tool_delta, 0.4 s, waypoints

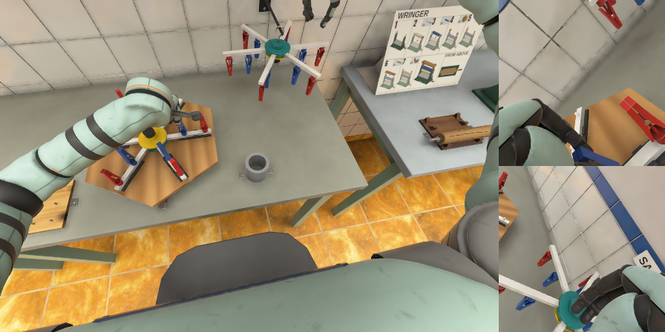R 157 236 513, 0 100 0, -71 0 70, 26, tips 13 20 105, 18 59 105, 3 59 105. L -191 439 381, -1 100 6, 22 6 -97, 0, tips 13 -31 104, 13 -50 105, 6 -38 53. Base. Camera 588, 1 88 48, 100 -2 0

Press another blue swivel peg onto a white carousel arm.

R500500500500500499499t500500500i500500500m500500500 L500500498499500500502t500501500i500499500m500500500 B500500500
